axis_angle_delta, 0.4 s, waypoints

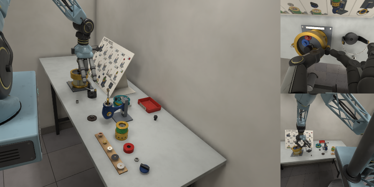R 412 637 126, -2 10 -99, 13 -99 -11, 14, tips 0 -20 175, 30 115 164, 0 17 177, -30 115 164. Camera 199 -487 603, 43 77 -47, 90 -43 11

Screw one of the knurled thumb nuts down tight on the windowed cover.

position: -0.2 0.0 -0.2; rotation: -0.02 -0.01 -1.00 14.9; gripper: 0.0; thumb: 0.0 0.7 -0.2; index: 0.0 -0.3 0.2; middle: 0.0 -1.1 -0.4; ring: 0.0 -0.3 0.2
